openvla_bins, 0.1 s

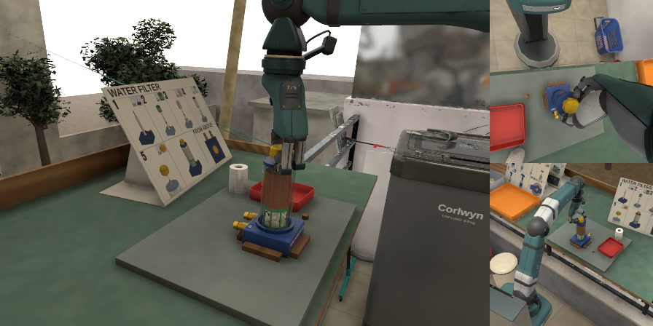R 59 -20 570, -16 56 81, 14 83 -54, 26, tips 14 31 124, 23 70 96, 4 73 101. Base. Camera 351, 4 -95 -32

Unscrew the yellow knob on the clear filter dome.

127 128 128 129 104 120 30 128 128 128 128 128 128 128 128 128 128 128 128
